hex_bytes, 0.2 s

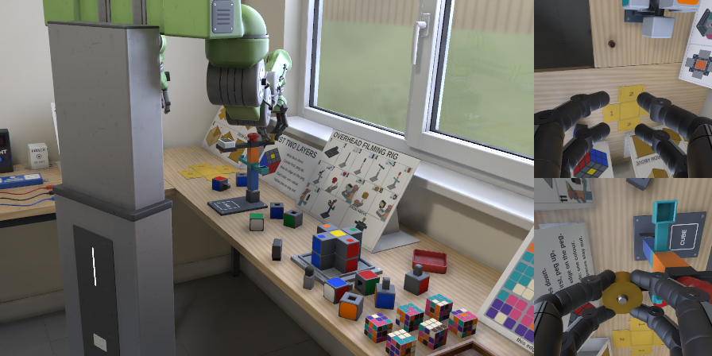R 23 438 1822, -6 99 10, -89 -1 -46, 13, tips 19 -14 145, 18 15 145, -18 13 145, -18 -14 145. L -376 371 1912, 0 94 34, -47 -30 83, 26, tips 19 21 146, 18 -21 146, -18 -21 147, -18 21 146. Base. Camera 680, 1 31 95, 100 -3 0

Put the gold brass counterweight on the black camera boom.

800800800800800800FFF8156C58BD7E6A0C98C7E69CC9287E6626933800800800800800800A238008948068007667F88007657FF80089C806800800800
